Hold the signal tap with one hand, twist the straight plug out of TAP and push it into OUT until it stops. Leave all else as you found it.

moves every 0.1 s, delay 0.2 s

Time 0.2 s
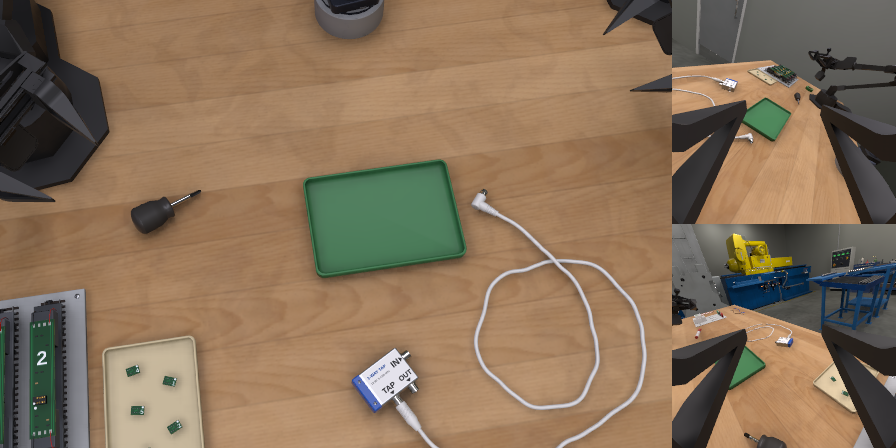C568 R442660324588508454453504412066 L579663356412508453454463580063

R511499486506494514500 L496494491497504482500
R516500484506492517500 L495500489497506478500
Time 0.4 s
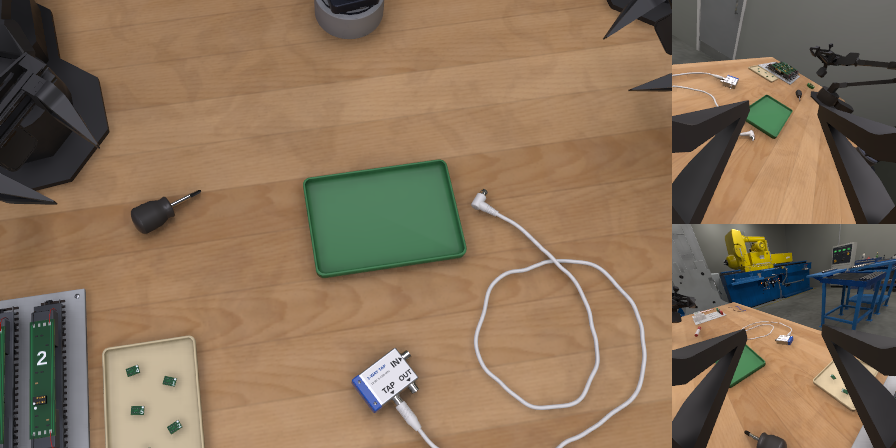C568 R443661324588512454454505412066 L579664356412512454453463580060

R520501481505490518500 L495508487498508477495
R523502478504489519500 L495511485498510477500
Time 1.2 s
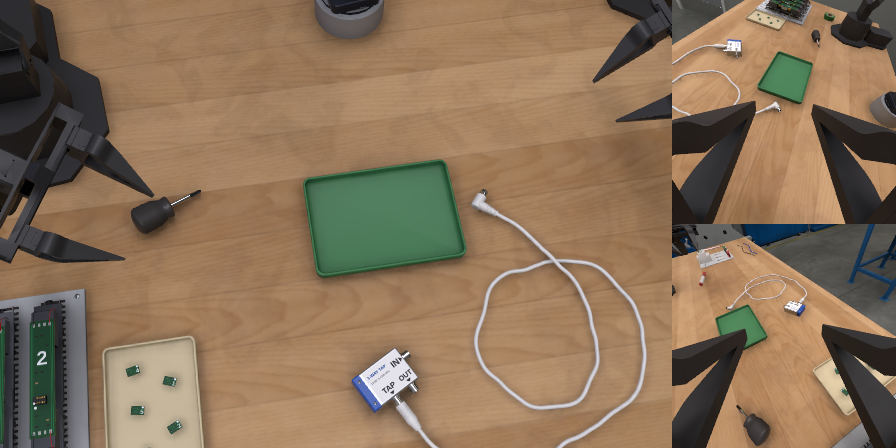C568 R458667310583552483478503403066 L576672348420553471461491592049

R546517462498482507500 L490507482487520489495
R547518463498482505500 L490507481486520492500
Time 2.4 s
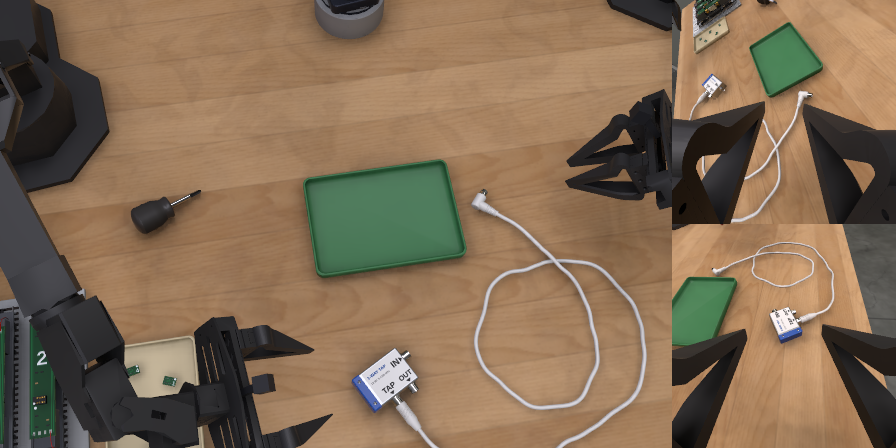C568 R499692278572563529537500407066 L568684333420559496524539589033

R520517496494484505500 L491502485487516499497
R513510499494488505500 L492500488489512499500
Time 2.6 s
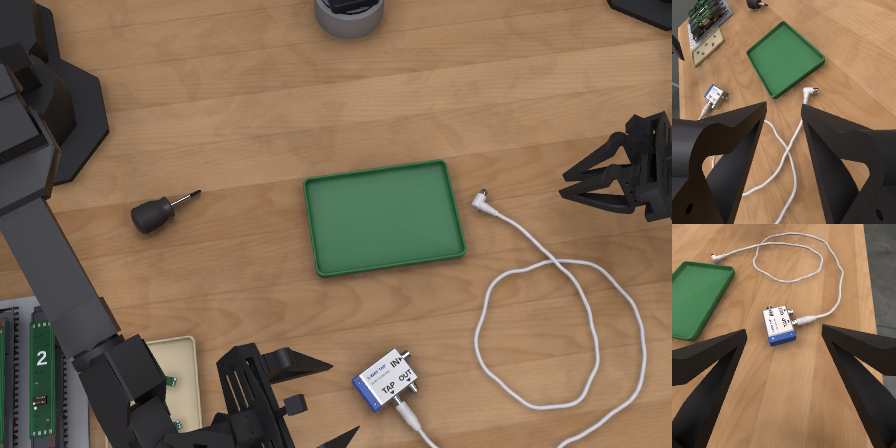C568 R505699276565566537550499414066 L566687329419559501535547581030

R508504500495492504500 L494498490492509499500
R505499500496495502500 L495496493494506500500
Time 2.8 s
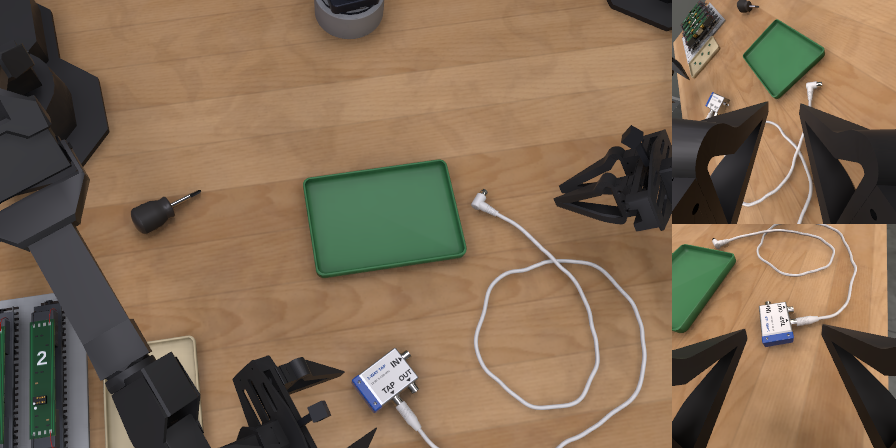C568 R507701276561568540555499417066 L565688328420560503541550576027

L497494495496504500500
hold
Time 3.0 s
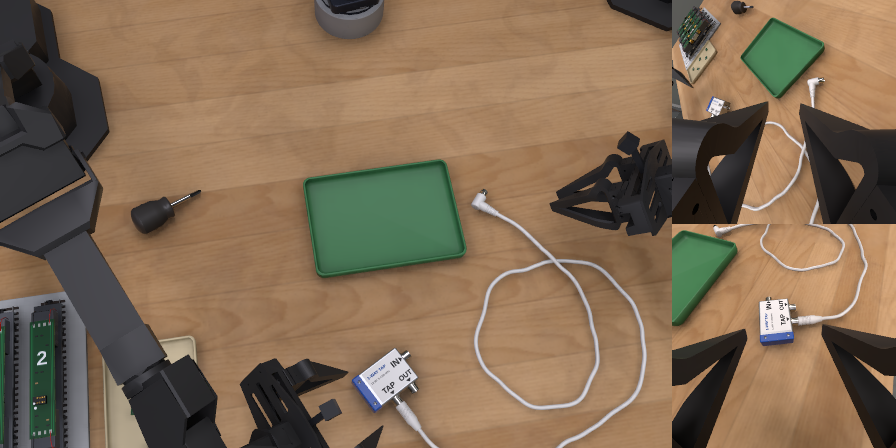C568 R508704276557571541560499420066 L565689326421561505545553572027

hold
R503503502498498500500
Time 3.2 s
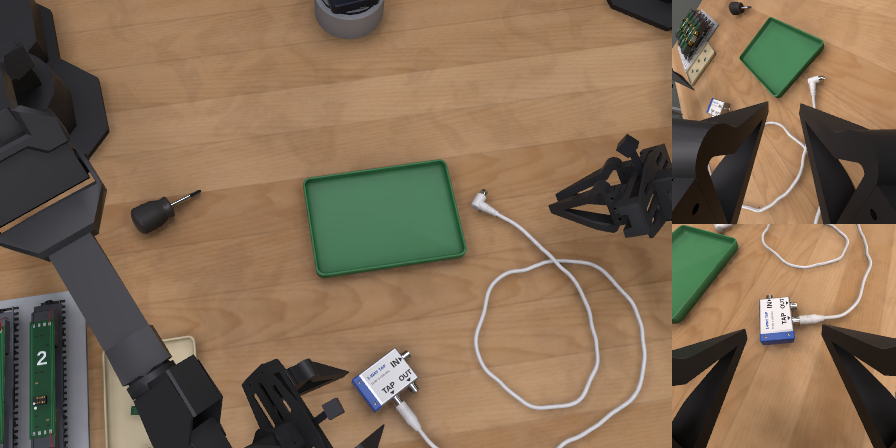C568 R508704276556572542560499420066 L565689326421561505546553571027

R504514506498497501500
R505525510498496503500
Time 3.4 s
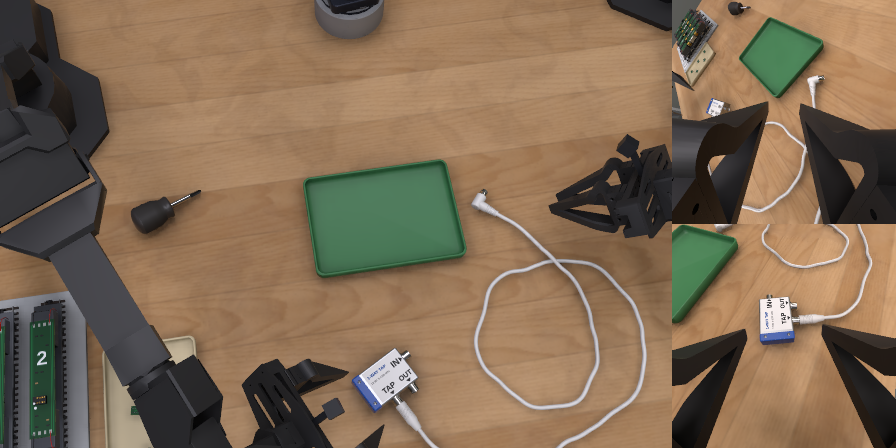C568 R508704276556572542560499420066 L565689326421561506546553571027

R506530513498496503500
R508526512499497502500
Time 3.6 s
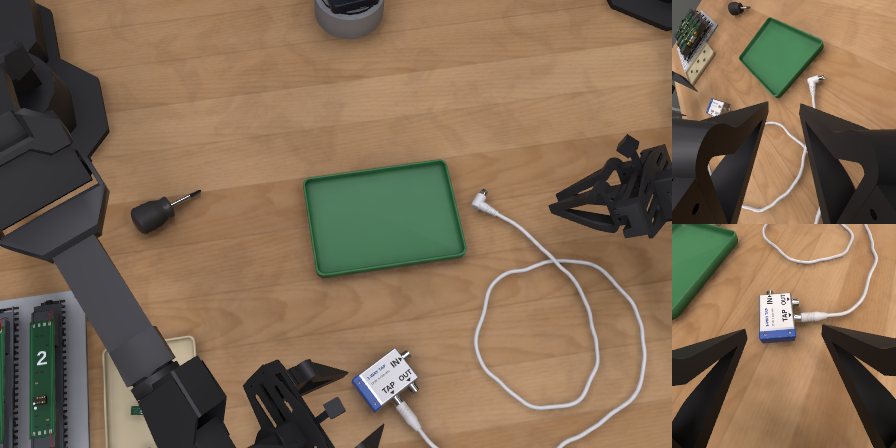C568 R508709277554573542562500421066 L565689326421561506546553571027

R509519510499498500490
R508512506
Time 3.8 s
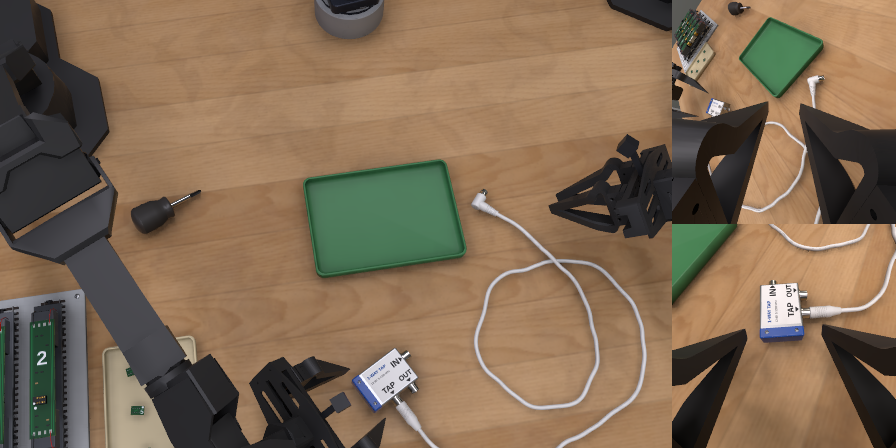C568 R509714280551574543564501423066 L565689326421561506546553571027

R506506504499500499500
R505501501
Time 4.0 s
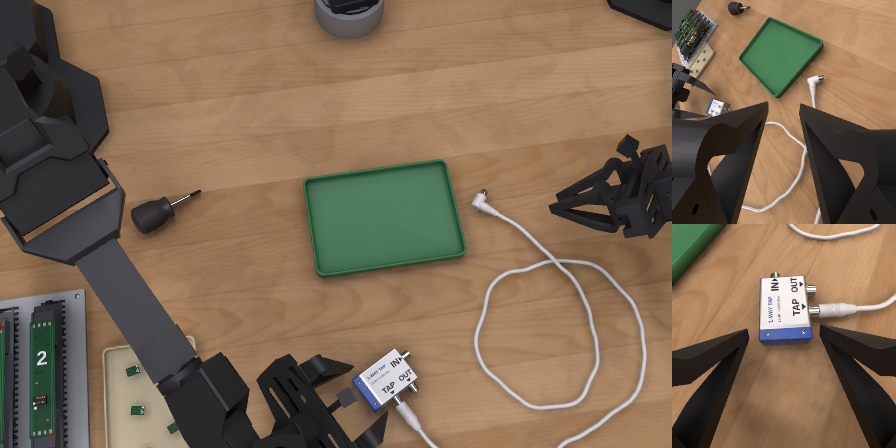C568 R510718281551575544564501423056 L565689326421561506546553571027

hold
R503496500499500499460
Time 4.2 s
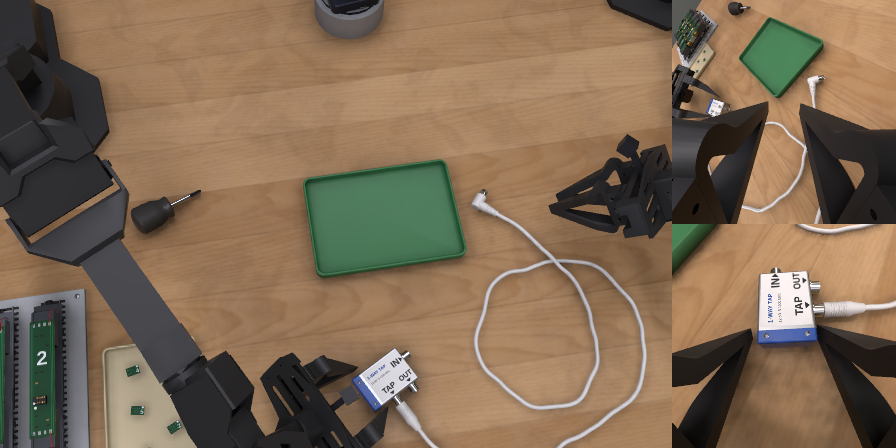C568 R511719281550575543564501423056 L565689326421561506546553571027

R503496500499500499460
R503496500499500499460
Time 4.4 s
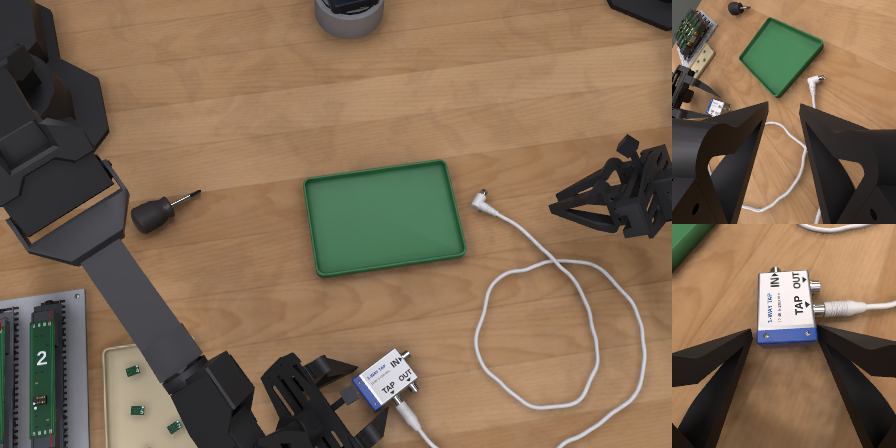C568 R511719281551575543564501423052 L565689326421561506546553571027

R503496500499500499490
R503496500499500499490
